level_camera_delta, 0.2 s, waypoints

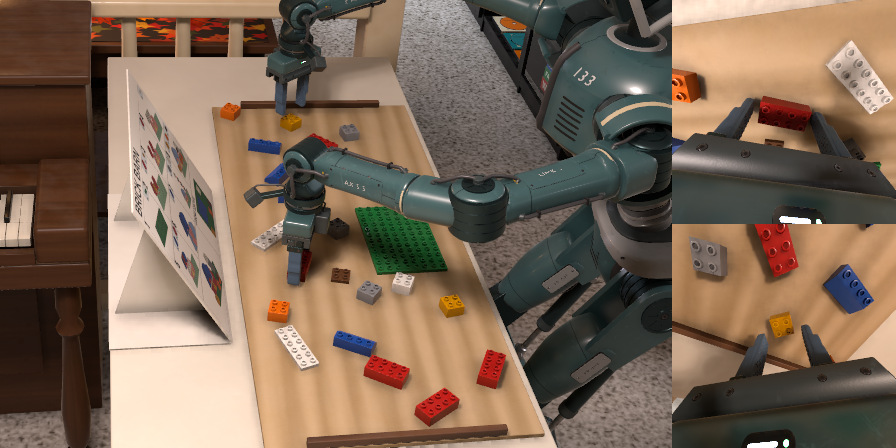R 8 1126 1944, 0 100 0, -68 0 -74, 48. L 40 1162 1472, 1 100 0, 16 0 99, 80. Base. Camera 1189, 5 59 81, 100 -9 0

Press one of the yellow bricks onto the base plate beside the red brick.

R500500499 L500500500500499500462 B499500500
